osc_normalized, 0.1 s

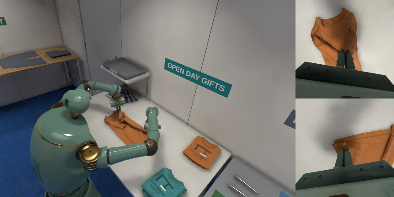R 618 -168 42, 0 -1 -100, -99 -16 0, 3. L 537 143 102, 9 -3 -100, 94 -33 9, 4. Base. Camera -35 -826 997, 56 61 -56, 76 -65 5

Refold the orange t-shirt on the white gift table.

[-0.048, -0.012, 0.009, 0.000, -0.002, -0.006, 1.00, -0.022, -0.007, -0.031, -0.006, 0.008, 0.016, 0.90, 0.000, 0.000, 0.000]
